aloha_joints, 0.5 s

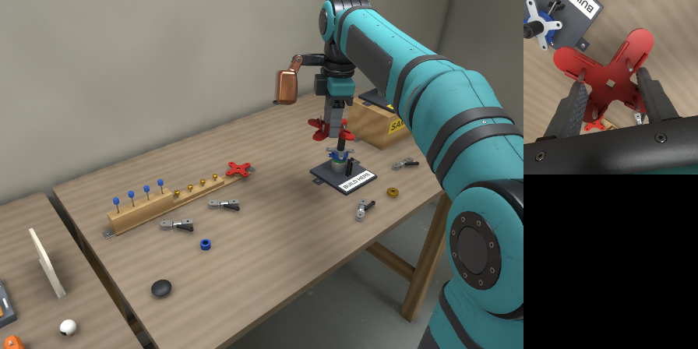R joints 32 -7 98 0 90 -84, 502 -273 1052, 0 1 -100, -79 61 1, 52. Camera 0 378 1499, 60 -54 -59, -66 -76 2
[0.556, -0.127, 1.704, 0.004, 1.570, -1.473, 0.48]

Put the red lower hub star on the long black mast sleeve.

[0.669, 0.034, 1.564, 0.002, 1.541, -1.433, 0.39]
